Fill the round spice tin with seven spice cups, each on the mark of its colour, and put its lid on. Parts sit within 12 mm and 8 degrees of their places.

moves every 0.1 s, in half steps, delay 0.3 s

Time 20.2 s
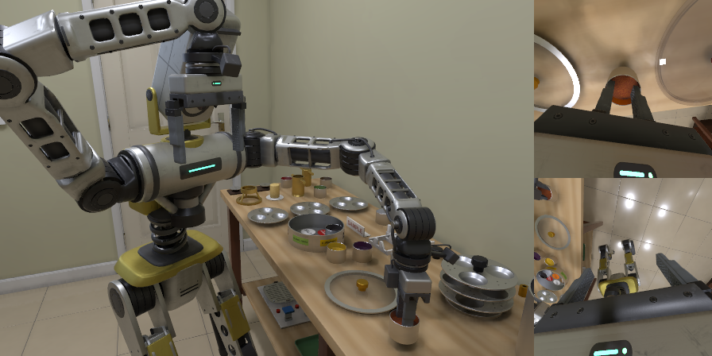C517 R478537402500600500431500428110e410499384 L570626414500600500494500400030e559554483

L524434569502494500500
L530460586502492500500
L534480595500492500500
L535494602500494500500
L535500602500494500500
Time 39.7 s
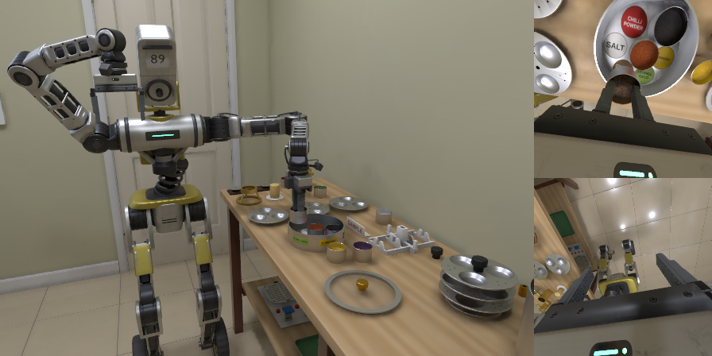C517 R395537521500600500406500466110e326499534 L526617542500600500534500406030e529554614

L502524502
L500534502
L498546500
L498550500
L500544500
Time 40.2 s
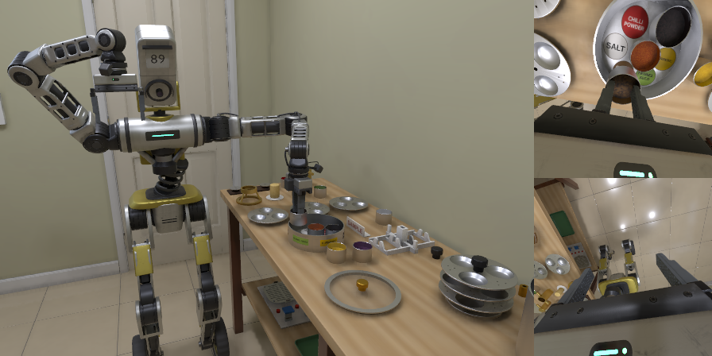C517 R395536521500600500406500466110e326499534 L526620542500600500534500406030e529554614

L500532500
L500518500
L500510500
L500504500
hold
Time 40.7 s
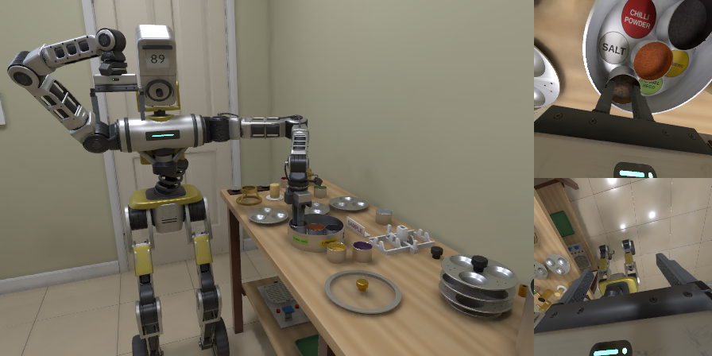C517 R395536521500600500406500466110e326499534 L526631542500600500534500406030e529557612

hold
L500500500500500500490
L500498500500500500490
L500490500500500500497
L500482500500504500500
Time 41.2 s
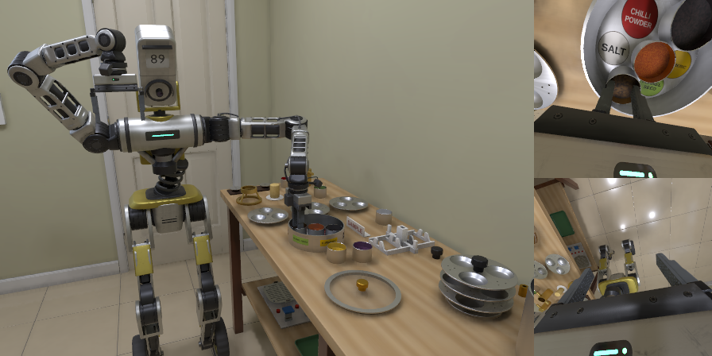C517 R395536521500600500406500466110e326499534 L526632542500600500534500406028e529557612

L500480500500516500500
L500478500500530500500
L498474500500538500500
L498468500500540500500
L498462500500538500500
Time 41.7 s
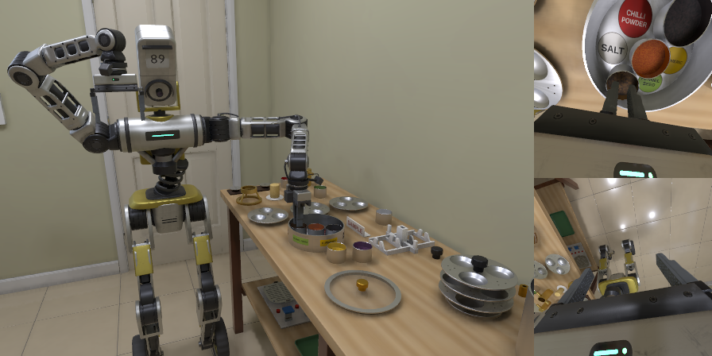C517 R395536521500600500406500466110e326499534 L526629542501600500526500403016e529557612

L498460498500538500500
L495458495500538500500
L493458495502538500500
L489460492502538500500
L486462489500538500500e498484487
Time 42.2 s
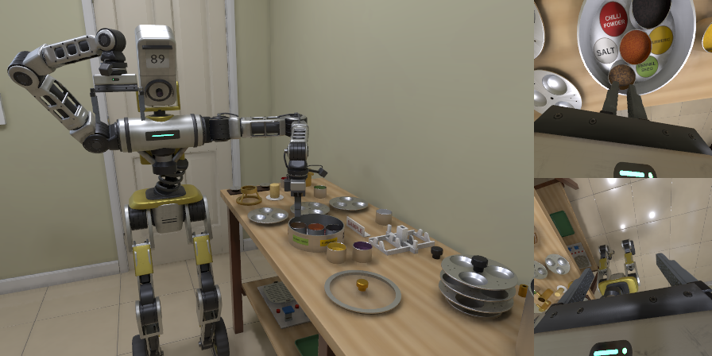C517 R395536521500600500406500466110e326499534 L525619542500600499490499400016e529555614

L480468484500538500500
L475474481500538500500
L472484477500538500500
L468492476500538500500
L470498476500538500500
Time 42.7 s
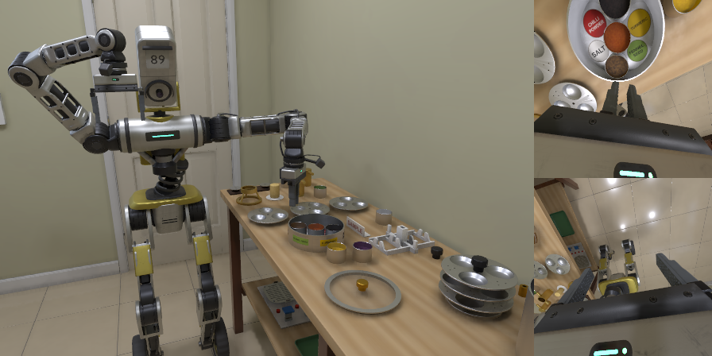C517 R395536521500600500406500466110e326500534 L521609539500600500456500410016e529552611

L473500479500538500500
L477500482500538500500
L480500484500538500500
L482500487500538500500
L486500489500538500500
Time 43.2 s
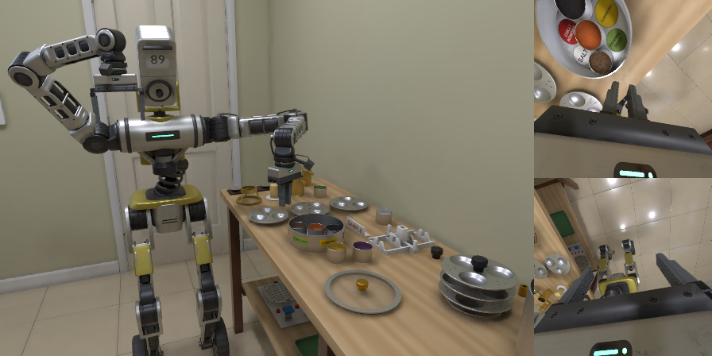C517 R395536521500600500406500466110e326500534 L514608533500600500427500431016e528551604

L491500492500538500500
L495500495500534500500
L498500498500522500500
hold
hold
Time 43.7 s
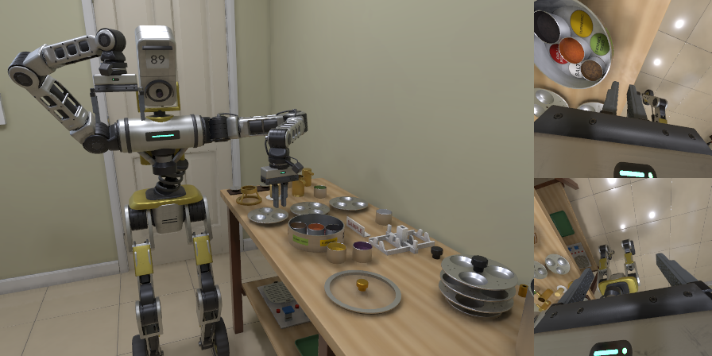C517 R395536521500600500406500466110e326500534 L510608530500600500408500461016e528551600

hold
B506500500
B516500500
B528500500
B539500500
B549500500
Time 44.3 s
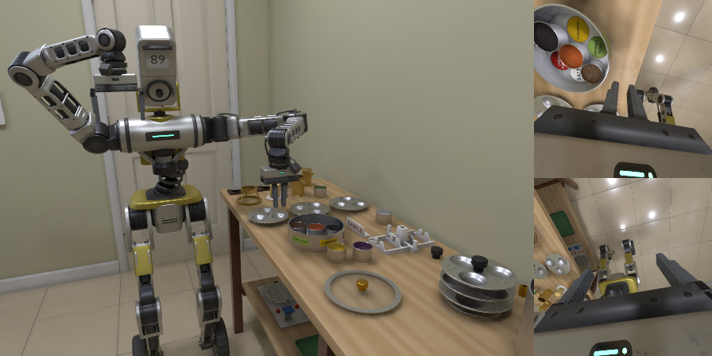C517 R395536520500600500406500466110e327500533 L510607529500600500406500467016e528551599

B556500501
B562500501
B565500500
B567500500
B567500501
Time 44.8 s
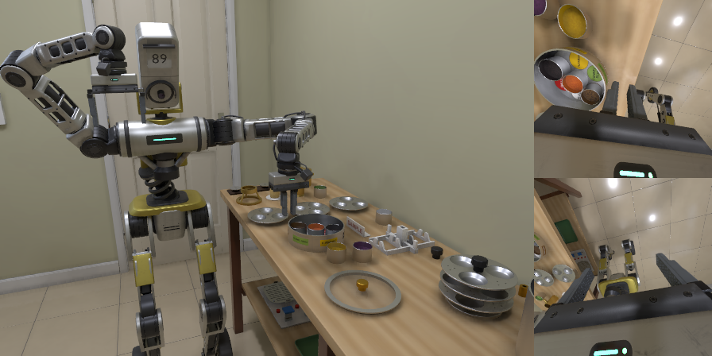C517 R402536500500600500406500466110e334500513 L517607509500600500406500467016e535551579

B564500501
B559500500
B552500500
B544500500
B534500500
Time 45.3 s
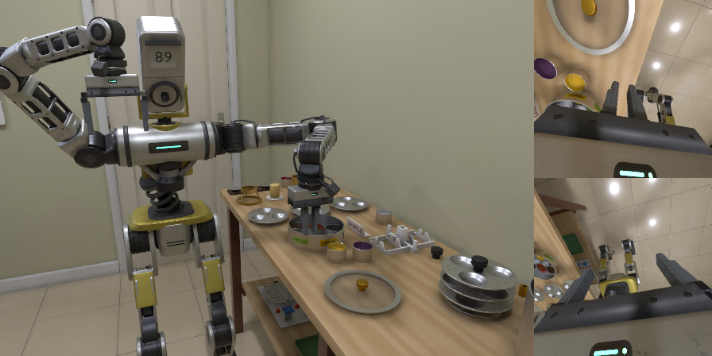C517 R415537466500600500406500466110e346500479 L529608476500600500406500466016e547551546

B524500500
B512500500
B503500504
B499500515
B499500530
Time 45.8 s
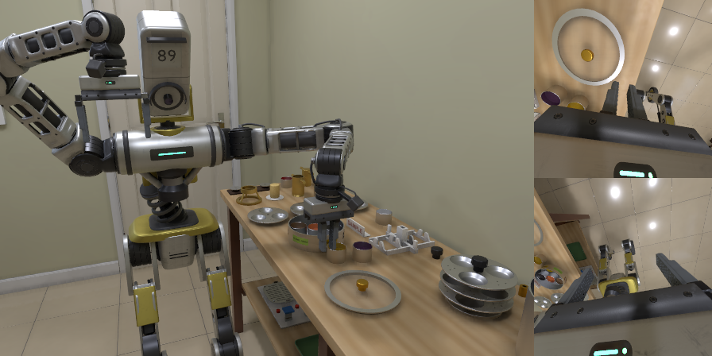C517 R422537446500600500406500466110e353500459 L536608456500600500406500466016e554551525

B500500545
L502500502 B501500557
R502500500 B501500565
L502500502 B500500571
R502500500 B500500574
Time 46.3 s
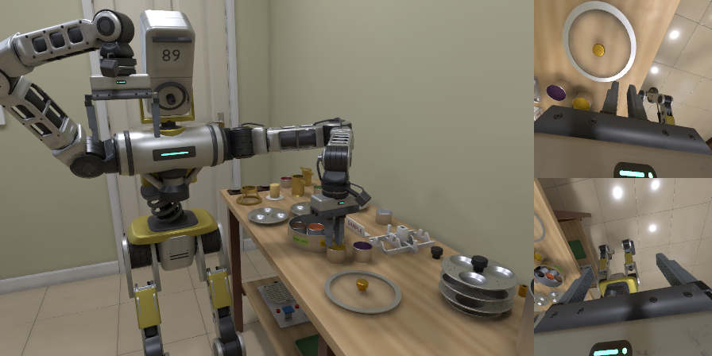C517 R427536445500600500408500460110e359500453 L541607461500600500408500461016e555551535

B500500573
B500500569
B500500561
B500500551
B500500538
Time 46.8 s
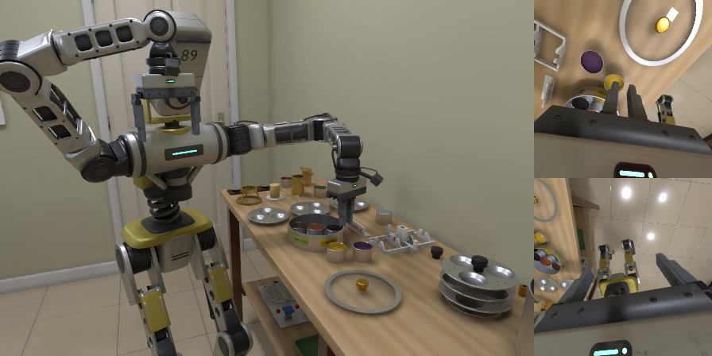C517 R451536449500600500423500437110e382500439 L556607497500600500422500437016e549551569

R498500500 L498500498 B500500524
hold
R498500498 L499500496
R498500498
hold
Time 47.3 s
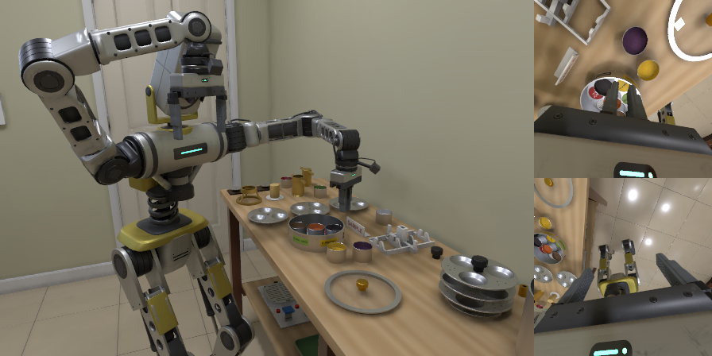C517 R465536455500600500435500424110e398500433 L560608520500600500434500424016e540551590

hold
L498500498
L495506491
L489514480
L480524464
L472534450
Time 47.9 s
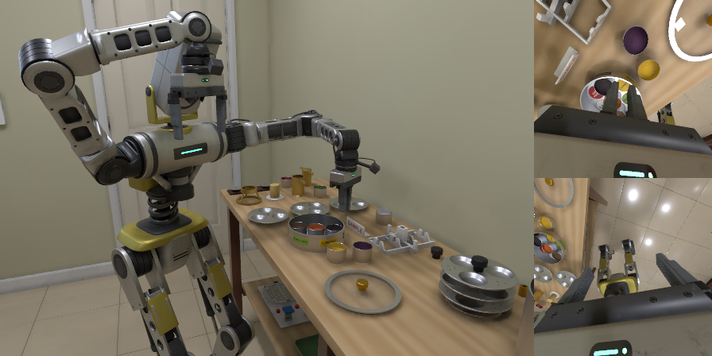C517 R464536455500600500435500424110e398500432 L559608519500600500435500424016e541551589

L470544448
L474552453
L482548466
L489542482
L497532493
